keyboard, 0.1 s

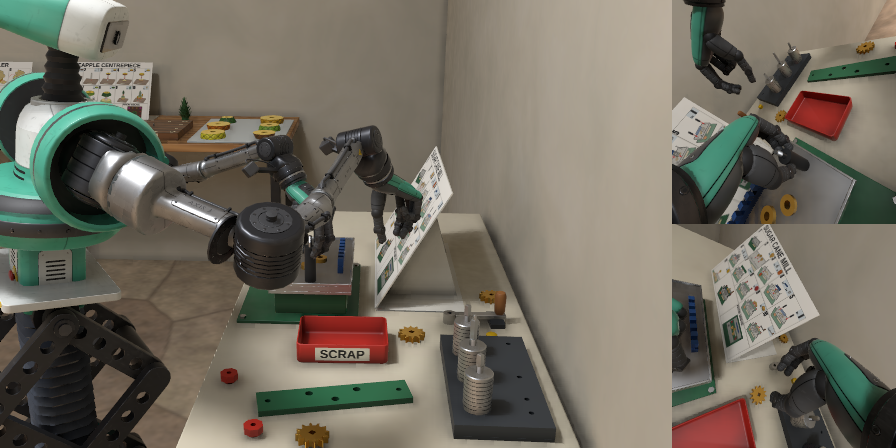R 107 477 1333, 0 100 1, 74 0 68, 32, tips 15 23 124, 23 70 125, 7 70 125, -10 40 66, -22 39 60. L -50 544 1422, -2 100 -4, -83 1 56, 17, tips 15 -29 125, 24 -62 126, 6 -61 125, -10 -43 56, -22 -42 51. Base. Camera 692, 0 33 95, 100 0 0

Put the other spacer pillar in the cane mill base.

R> x1 L> z3 thumb 0 2 0 index 0 -1 0 middle 0 -1 0
